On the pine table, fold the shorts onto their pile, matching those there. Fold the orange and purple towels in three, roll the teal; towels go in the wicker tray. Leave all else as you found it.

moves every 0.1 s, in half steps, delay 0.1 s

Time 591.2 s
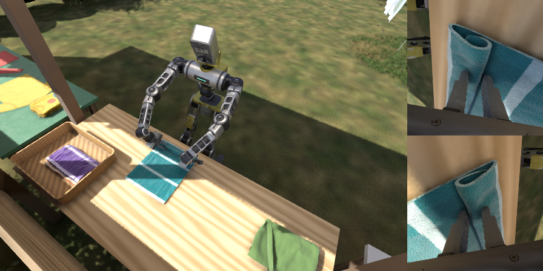C548 R449778468551584519546454576019e429713527 L489778444496585553454545424020e539709464

R499494496496500503500 L499494496496500503500
R497486494491500505500e471480512 L497486494491500505500e522474487
R495476493485500508500 L495476493487500508500
R495472495483500510500 L495472493483500510497
R497470496480500513500 L497472494478500513500
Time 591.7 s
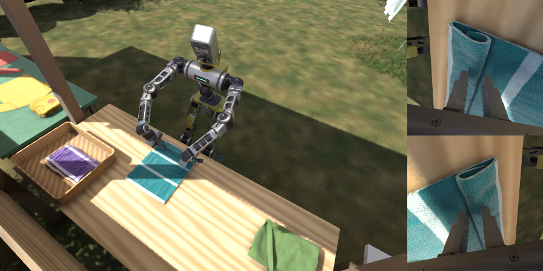C548 R449775467547587513548462579019e424710529 L488775443493588547452538421020e543704462

R500472500474500516497 L502472500474500516500
R503474506472500516500 L505472505474500516500
R505474509474500516500 L506476511474500516497
R508480513474500516500e463468537 L508480515474500516500e563464499
R510486515474500516495e467470537 L508486517474500518500e561468502
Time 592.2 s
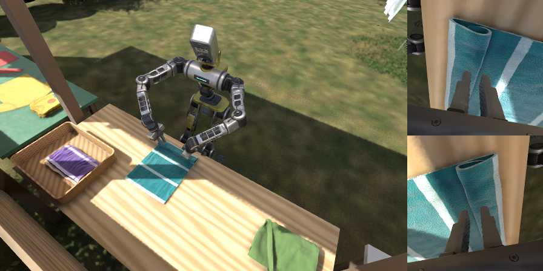C548 R449767469532594489552492585016e409700542 L489767444478595522448508415014e564692458

R510492517474500516500e472476534 L508492517474500518500e553472505
R510496517474500516500e478480529 L510498517474502516495e551480507
R511502519474500516500 L513500518474500516500
R513504520474500516497 L513502520474500516500
R515504522474498516500 L513504522474500516500
